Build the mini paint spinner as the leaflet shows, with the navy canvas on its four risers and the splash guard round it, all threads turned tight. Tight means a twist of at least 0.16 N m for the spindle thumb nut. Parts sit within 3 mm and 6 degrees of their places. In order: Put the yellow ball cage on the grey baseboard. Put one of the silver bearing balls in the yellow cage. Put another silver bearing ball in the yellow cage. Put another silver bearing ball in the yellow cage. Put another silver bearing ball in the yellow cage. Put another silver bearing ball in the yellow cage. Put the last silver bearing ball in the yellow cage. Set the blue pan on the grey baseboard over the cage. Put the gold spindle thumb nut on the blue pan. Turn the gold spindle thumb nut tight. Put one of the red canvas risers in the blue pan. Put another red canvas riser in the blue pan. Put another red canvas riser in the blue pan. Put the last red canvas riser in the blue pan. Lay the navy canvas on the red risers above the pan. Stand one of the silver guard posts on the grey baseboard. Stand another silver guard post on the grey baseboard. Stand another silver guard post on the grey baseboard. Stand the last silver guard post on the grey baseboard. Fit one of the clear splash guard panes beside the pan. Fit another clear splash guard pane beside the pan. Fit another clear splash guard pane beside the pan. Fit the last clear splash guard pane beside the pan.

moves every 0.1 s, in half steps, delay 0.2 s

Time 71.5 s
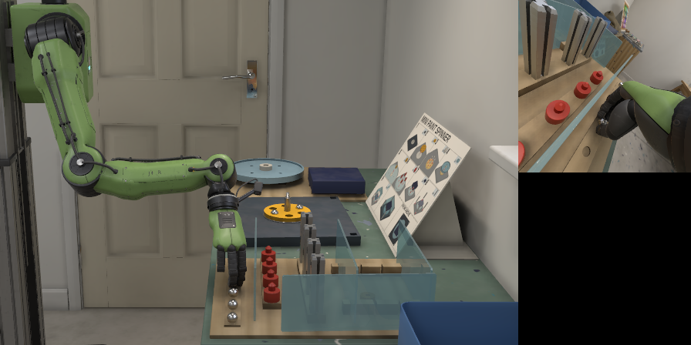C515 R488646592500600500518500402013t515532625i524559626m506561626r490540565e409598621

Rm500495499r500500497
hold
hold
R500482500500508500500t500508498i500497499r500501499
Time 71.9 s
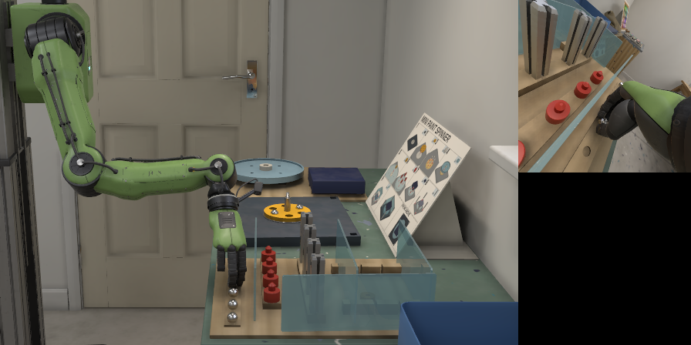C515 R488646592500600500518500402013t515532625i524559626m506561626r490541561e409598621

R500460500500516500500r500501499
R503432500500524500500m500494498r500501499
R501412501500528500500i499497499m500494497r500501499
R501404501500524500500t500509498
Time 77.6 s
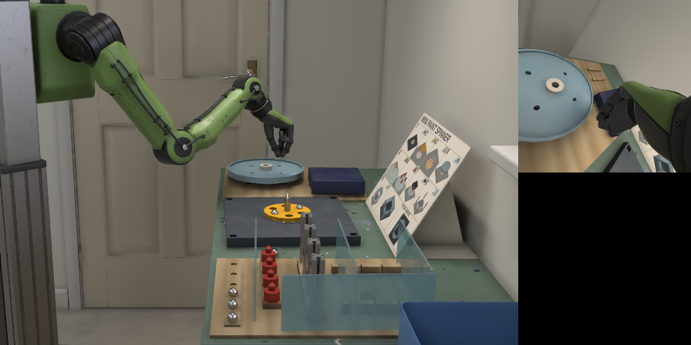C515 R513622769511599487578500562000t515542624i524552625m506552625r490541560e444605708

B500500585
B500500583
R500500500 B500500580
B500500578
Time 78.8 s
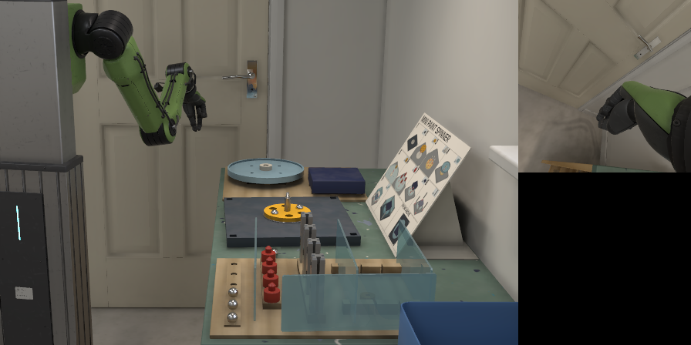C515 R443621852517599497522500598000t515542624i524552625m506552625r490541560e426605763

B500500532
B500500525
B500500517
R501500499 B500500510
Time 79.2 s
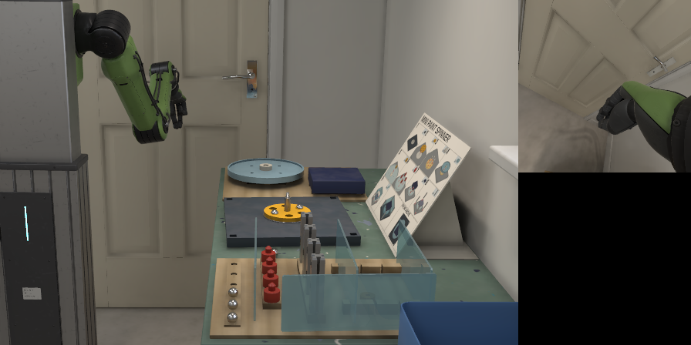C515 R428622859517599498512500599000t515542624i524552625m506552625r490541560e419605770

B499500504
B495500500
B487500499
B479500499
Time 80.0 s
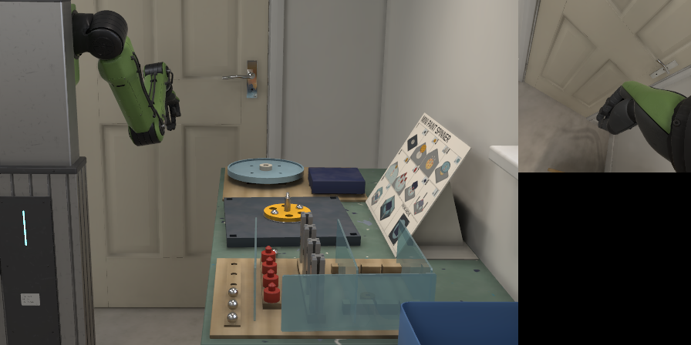C515 R424622853517598499509500600000t515542624i524552625m506552625r490541560e418605764

B444500500
B440500499
B436500499
B433500500
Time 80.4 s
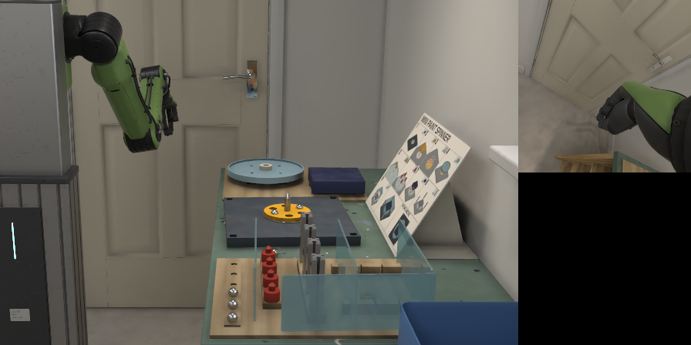C515 R424622832517598499509500600000t515542624i524552625m506552625r490541560e418605743

B431500500
B429500500
B428500500
B429500500
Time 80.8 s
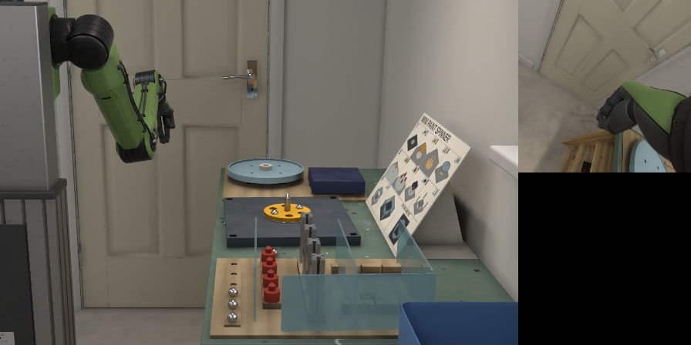C515 R425622800517598499509500600000t515542624i524552625m506552625r490541560e418605714

B431500500
B433500500
B437500499
B441500499
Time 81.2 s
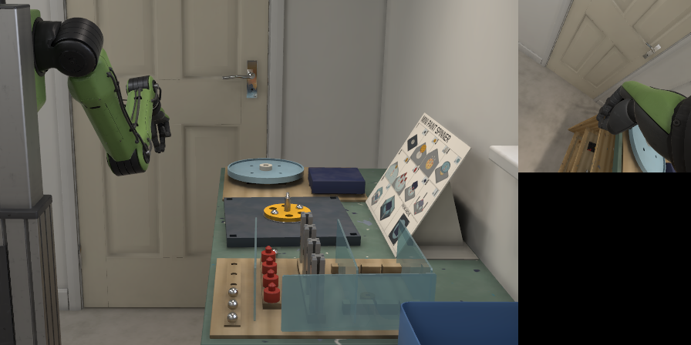C515 R425622769517599499509500600000t515542624i524552625m506552625r490541560e419605683

B446500500
B451500500
B458500500
B465500500
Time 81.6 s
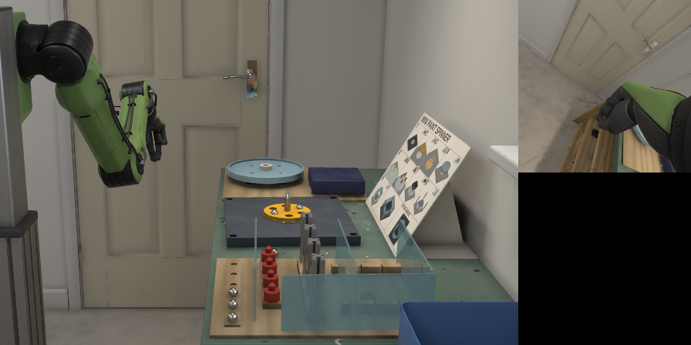C515 R426621746517599499509499600000t515542624i524552625m506552625r490541560e420605657

B472500500
B480500500
B488500500
B496500498
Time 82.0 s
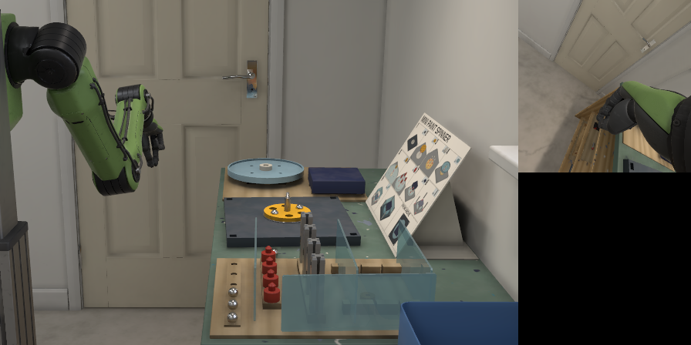C515 R426621730517599499509499600000t515542624i524552625m506552625r490541560e420605641

B500500489
B501500474
R501500499500502500500 B500500457
B500500444
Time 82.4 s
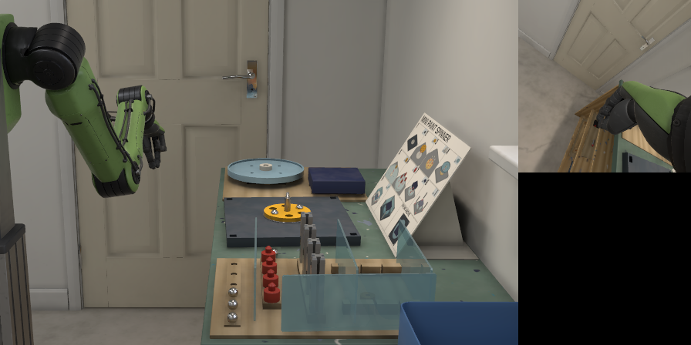C515 R429622727517598498511500599000t515542624i524552625m506552625r490541560e421605638

R503498497 B500500436
B500500431
R500500500 B500500430
B500500435
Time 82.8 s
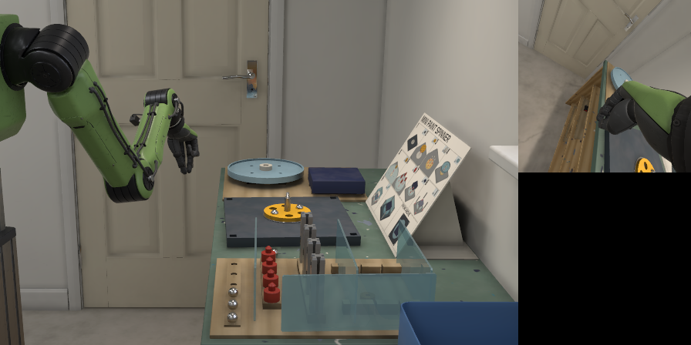C515 R454621712517599495529500596000t515542624i524552625m506552625r490541560e430605628

B500500443
R499500501 B500500455
B500500469
B500500486
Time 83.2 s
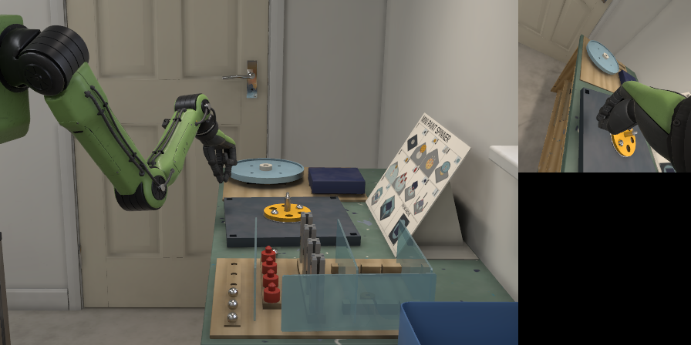C515 R476621694515599493545500589000t515542624i524552625m506552625r490541560e438605613

R497500503
hold
hold
R501498499500500500500
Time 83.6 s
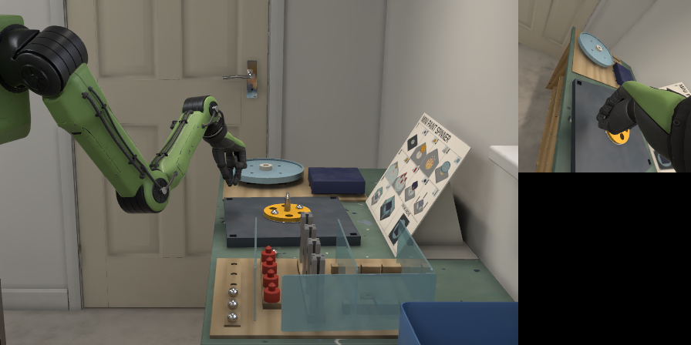C515 R482622688515599492550500587000t515542624i524552625m506552625r490541560e440605609

hold
hold
hold
R508504488501506501500t500502499i500500499m500499499r500500501
R516510473501514501500t500496500i500505500m500505500r500499502
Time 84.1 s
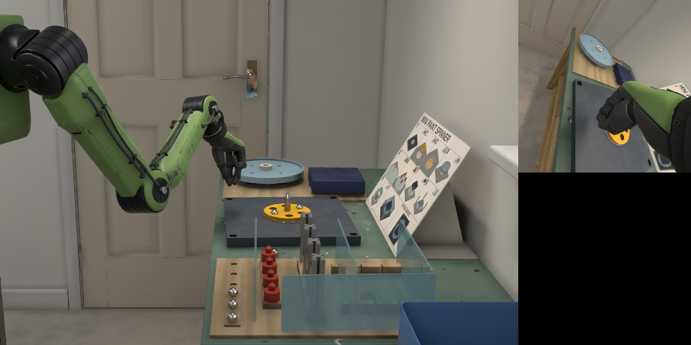C515 R482621688515599492549500587000t515542624i524552625m506552625r490541560e440605609

R524516457503522503500t500488501i501513501m500513501r500499505
R530518447504528504500t500484501i500515501m500515501r500499505
R533520441504532504500i500511500
R533522438502534506500m500505500
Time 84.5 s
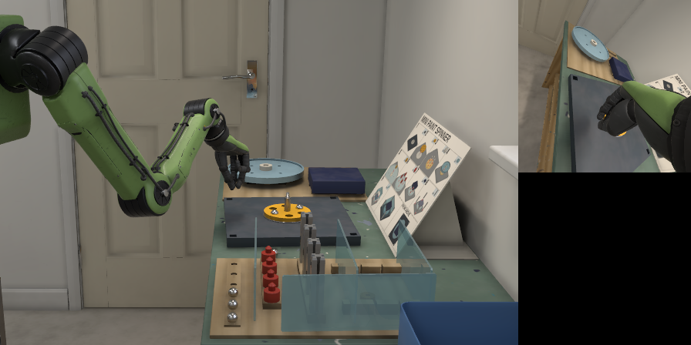C515 R485623683513599492558499582003t515538624i524557625m506557625r490540562e442606604

R533522438504534504500
R533520441503534503500
R533520441503534503500
R532520442504534502500
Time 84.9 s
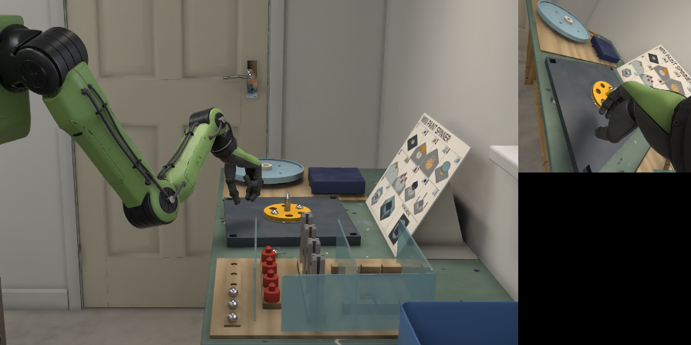C515 R492628670507599492576499565026t515526625i524568625m506567625r490540566e447607593

R532518445504534502500
R530518447504534502500
R530518447504534502500
R529518448504534502500
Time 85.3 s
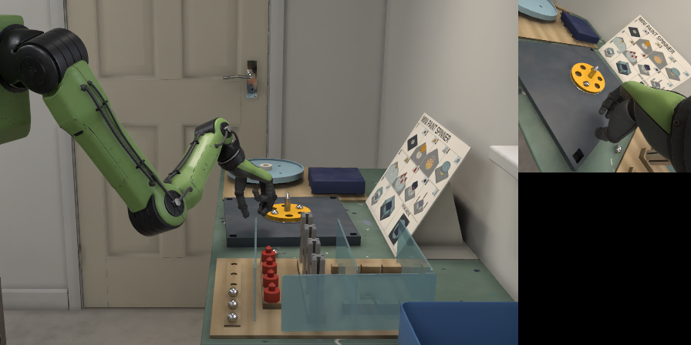C515 R499632658503600494590499543027t515526625i524568625m506568625r490540566e452607583

R527518449504536502500
R527518452504534502500
R524518455503532500500
R522516459503530500500
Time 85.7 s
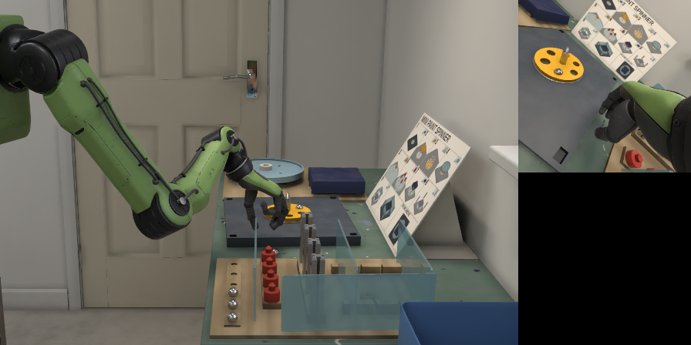C515 R504637647501600497598500518027t515526625i524568625m506568625r490540566e455605575

R517512468501522499500
R511508479501514499500
R505502490500508500500
R502500496
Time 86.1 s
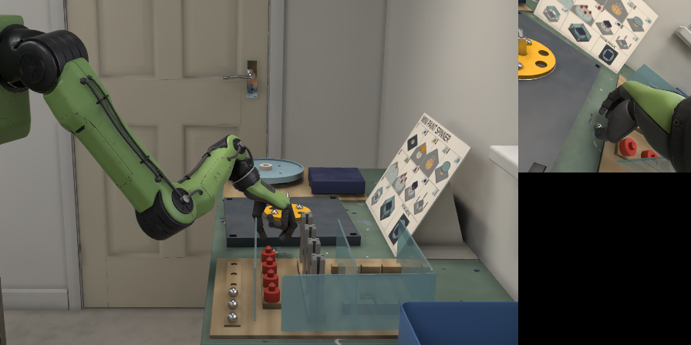C515 R509640638500600500600500497027t515526625i524568625m506568625r490540566e457603570

hold
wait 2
R500500500500502500500
R500500500501504501500
hold
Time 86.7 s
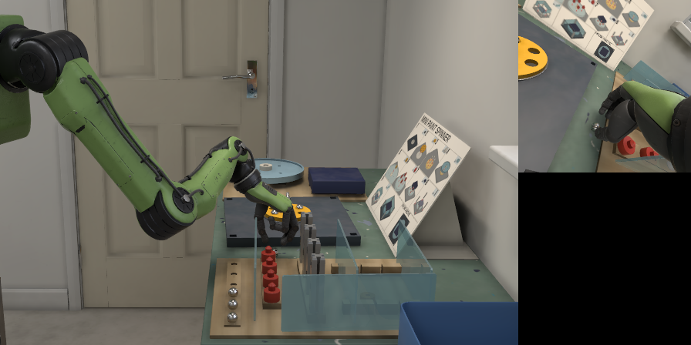C515 R510641637500600500600500493027t515526625i524568625m506568625r490540566e458603570

hold
hold
hold
R500498500500500500500
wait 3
R497506500499494499500
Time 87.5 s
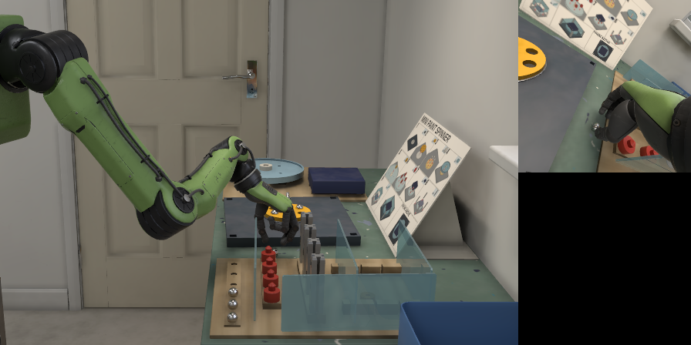C515 R510641637500600500600500491027t515526625i524568625m506568625r490540566e458603570

R497512500499488499500
R497520500499486499500
R499524499499486499500
R499528499500492500500
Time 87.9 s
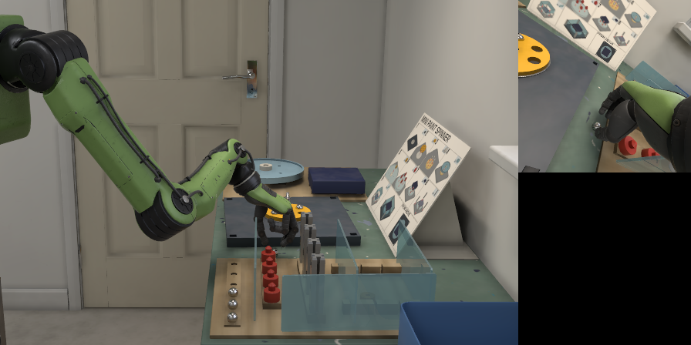C515 R510642637501600499600499497027t515526625i524568625m506568625r490540566e457603569

R500528500501496501500
R499520501
hold
hold
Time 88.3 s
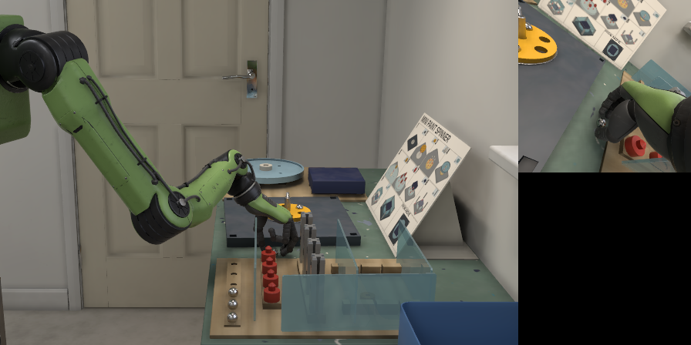C515 R510648637501600499600499503027t515526625i524568625m506568625r490540566e456604567

R500498500
Rt500505500i500495500m500496500
Rt500506500m500495500
Rt500506500i500494500m500495500
Rt500505500i500494500m500495500
Rt500505500i500494500m500495500
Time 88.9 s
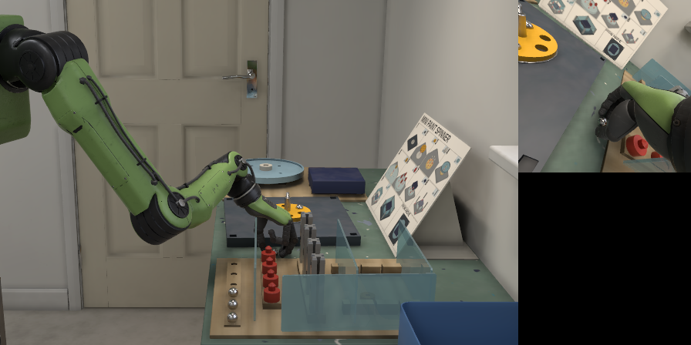C515 R509648637501600500600500503020t515529625i524564626m506564625r490540566e455604567

Rt500502499i500498499m500499499
Rt500506498i499498499m500498499r500500499
Rt501509497i499497498m500498498r500500497
hold
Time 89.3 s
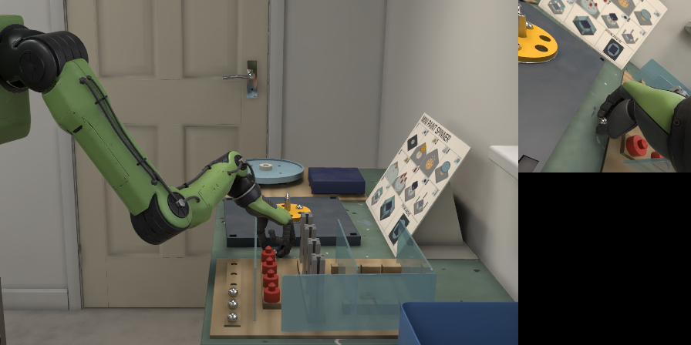C515 R509648637501600500600499503014t515531625i524560626m506561626r490540566e455604567

Ri499496499m500496499r500500497
Rr500500497
hold
Rr500500497
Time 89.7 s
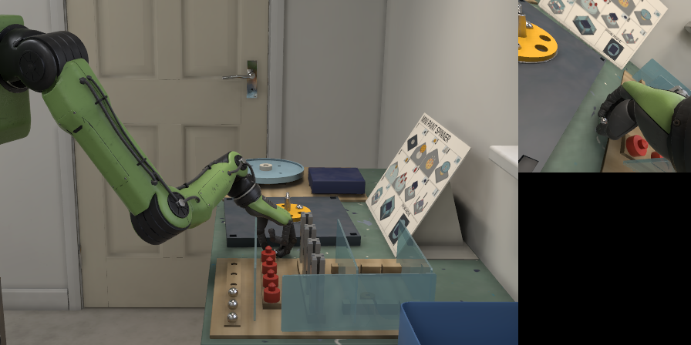C515 R510648637501600500600499503014t515533624i524561625m506562625r490540563e455604567

R500496500500502500500
R500478500500508500500
R500456503500514500500r500501499
R500438503500520500500
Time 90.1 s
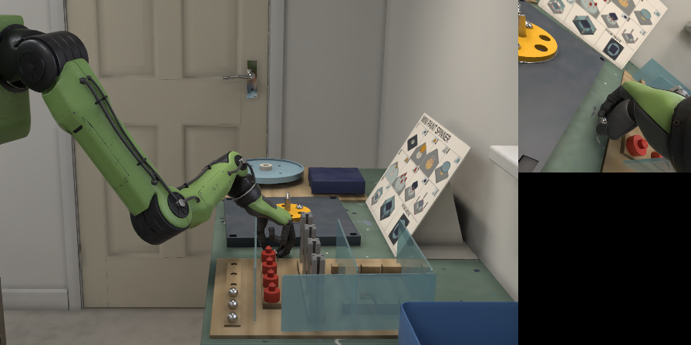C515 R509648637500600500600500502013t515533624i524561626m506561626r490540559e455604567

R500428506500520500500
R501442513497508500500r499501499
R500462521497494500500
R498476531496482501500
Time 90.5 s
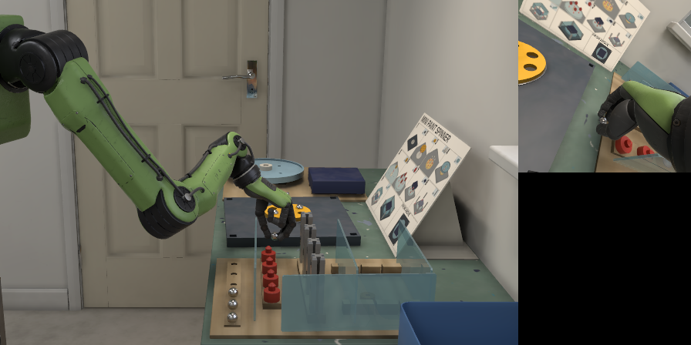C515 R509636638501600500599499489013t515533624i524561626m506561626r490541558e459602571

R499482541494472500500
R500484548494466500500
R500484554494464500500
R499484559494464500500
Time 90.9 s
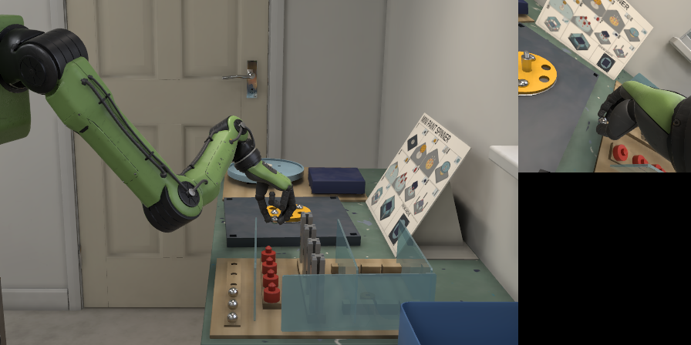C515 R509630644500600497600500501013t515533624i524561626m506561626r489542557e460601577

R498484561493462498500
R498484564493462498500
R499484565495462497500
R499482568495464497500
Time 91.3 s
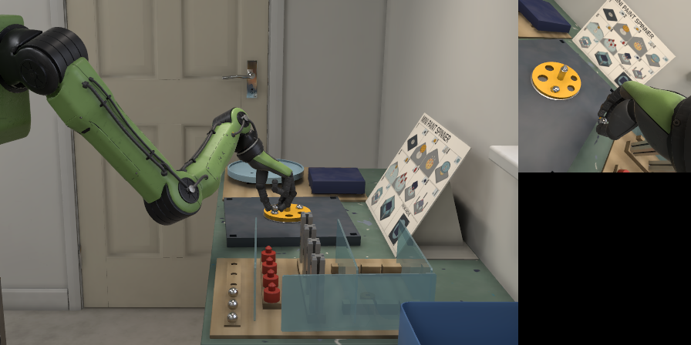C515 R510626656502600492596500528013t515533624i524561626m506561626r489542557e458601587

R497484569495464497500
R497484572493464495500
R497484572495462494500
R497486575495462494500
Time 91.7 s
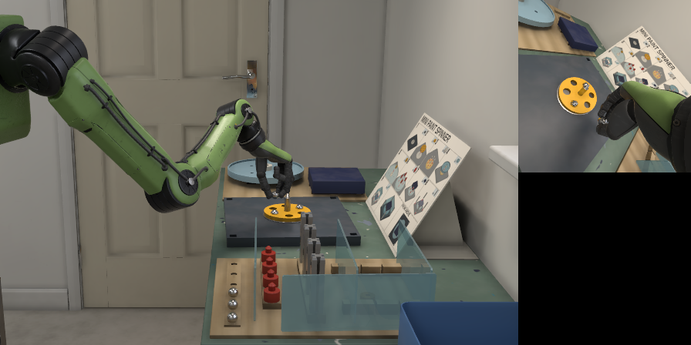C515 R510623668506599489586500551013t515533624i524561626m506561626r489542557e457599599

R497490575495464494500
R497502569496468493500
R498516558498474494500
R498534540499482496500
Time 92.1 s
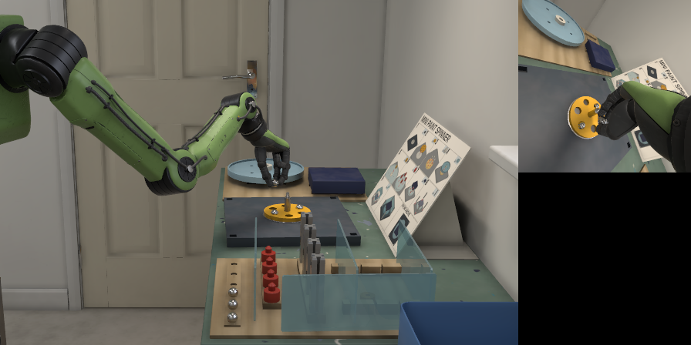C515 R510620686515598486566501575013t515533624i524561626m506561626r489542557e454595612

R497546524500488497500
R498550513
R498544504500496500500
R500526500
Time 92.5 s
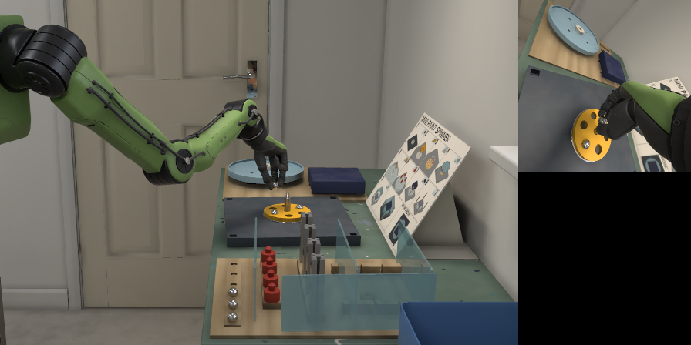C515 R510627695520597487554500584013t515533624i524561626m506561626r489542557e452592618

hold
hold
hold
hold
